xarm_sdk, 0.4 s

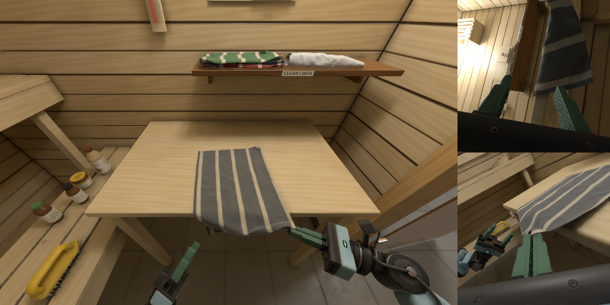R 379 -180 825, 43 90 -9, 87 -44 -22, 2. L 353 101 768, 76 -51 41, 47 0 -88, 60. Base. Head 0 42. Camera 216 0 1261, 74 0 -67, 0 -100 0
right.set_servo_cartesian([379.4, -179.5, 825.2, -111.2, -76.2, -4.9])
right.set_gripper_position(14)
left.set_servo_cartesian([352.6, 101.1, 767.6, -65.2, 13.7, -117.3])
left.set_gripper_position(464)
base.move(0.0, 0.0, 0.0)
head.move(-0.1, 42.0)

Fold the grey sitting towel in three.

right.set_servo_cartesian([379.4, -179.5, 825.1, -111.2, -76.2, -4.9])
right.set_gripper_position(2)
left.set_servo_cartesian([356.2, 85.4, 720.6, -51.4, 17.0, -110.8])
left.set_gripper_position(487)
base.move(0.1, 0.0, 0.0)
head.move(-0.2, 41.9)
